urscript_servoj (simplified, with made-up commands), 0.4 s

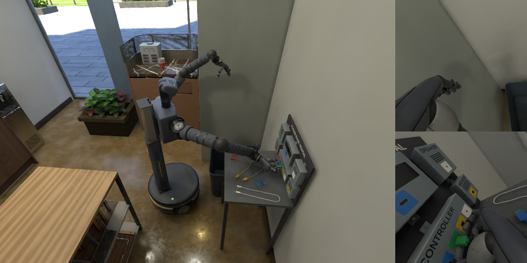R joints 104 62 -144 77 -164 70 33, 597 -697 88, 85 -50 -17, -51 -86 -4, 20, tips 17 23 107, 17 73 108, 6 43 67, -10 41 63, -21 39 58. L joints 126 14 -80 56 84 -98 41, 603 85 449, 0 0 -100, -100 0 0, 96, tips 15 12 123, 21 -106 124, 4 -106 125, -13 -107 122, -28 -104 102. Torso joints 569. Base. Camera -273 -1276 1142, 32 71 -63, 90 -43 -3
right: servoj([1.8194, 1.0842, -2.5156, 1.3382, -2.8674, 1.2304, 0.5754])
right: rq_move(203)
right: set_thumb([0.017, 0.023, 0.107])
right: set_index([0.017, 0.073, 0.108])
right: set_middle([0.006, 0.043, 0.067])
right: set_ring([-0.010, 0.041, 0.063])
right: set_little([-0.021, 0.039, 0.058])
left: servoj([2.2054, 0.2456, -1.3934, 0.9729, 1.4632, -1.7093, 0.7202])
left: rq_move(0)
left: set_thumb([0.015, 0.012, 0.123])
left: set_index([0.021, -0.106, 0.124])
left: set_middle([0.004, -0.106, 0.125])
left: set_ring([-0.013, -0.107, 0.122])
left: set_little([-0.028, -0.104, 0.102])
set_torso([0.569])
set_base([0.000, 0.000, 0.0000])

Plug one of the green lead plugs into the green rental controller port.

right: servoj([1.8174, 1.0808, -2.5129, 1.3217, -2.8543, 1.2125, 0.5646])
right: rq_move(200)
right: set_thumb([0.017, 0.022, 0.106])
right: set_index([0.017, 0.072, 0.108])
right: set_middle([0.006, 0.043, 0.077])
right: set_ring([-0.010, 0.040, 0.069])
right: set_little([-0.021, 0.039, 0.059])
left: servoj([2.2043, 0.2369, -1.3953, 0.9612, 1.4618, -1.7077, 0.7161])
set_base([0.000, 0.000, 0.0004])
